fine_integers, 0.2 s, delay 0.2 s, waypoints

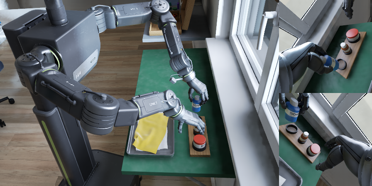R 561 -12 142, 1 0 -100, 91 42 1, 65, tips 12 0 104, 18 78 106, 4 78 106, -11 79 102, -23 80 90. L 552 179 135, -1 0 -100, -97 23 1, 33, tips 13 -14 105, 18 -60 106, 4 -61 106, -10 -54 102, -23 -56 92. Base. Camera 693 -741 901, -33 72 -61, 93 36 -9
56075,-1186,14206,16849,26403,119,6532,1233,15,10445,1752,7779,10561,363,7836,10551,-1078,7874,10238,-2348,7982,8992,55179,17939,13466,19512,-24579,-87,3344,1283,-1441,10462,1788,-5997,10554,386,-6092,10573,-1024,-5357,10218,-2349,-5574,9196,0,0,0

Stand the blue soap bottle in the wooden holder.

51823,-5009,15742,17579,26019,35,6575,1207,29,10439,1748,7792,10559,270,7788,10538,-1071,7829,10232,-2281,7966,8984,55839,16438,10495,19873,-24327,-71,1890,1351,-3330,10073,1693,-4880,10318,440,-5469,10331,-1025,-5346,10216,-2342,-5561,9194,1,-57,-6
